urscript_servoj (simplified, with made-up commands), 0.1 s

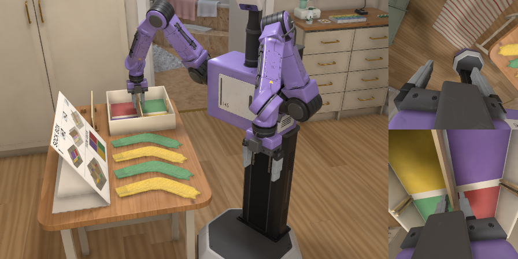R joints 152 13 -69 127 48 -42 -146, 187 -555 61, 0 0 -100, 84 -54 0, 30. L joints 170 -19 -24 117 45 -75 -13, 412 326 219, 0 0 -100, 0 -100 0, 94. Torso joints 650. Base. Camera 1264 917 917, -61 -62 -48, -71 71 -1
right: servoj([2.6606, 0.2316, -1.2052, 2.2230, 0.8393, -0.7376, -2.5483])
right: rq_move(175)
left: servoj([2.9605, -0.3372, -0.4260, 2.0422, 0.7927, -1.3039, -0.2259])
left: rq_move(0)
set_torso([0.650])
set_base([0.000, 0.000, 0.0000])

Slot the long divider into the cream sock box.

right: servoj([2.6634, 0.2198, -1.2081, 2.2270, 0.8374, -0.7454, -2.5411])
left: servoj([2.9608, -0.3348, -0.4287, 2.0424, 0.7915, -1.3036, -0.2287])
set_base([0.000, 0.000, -0.0001])
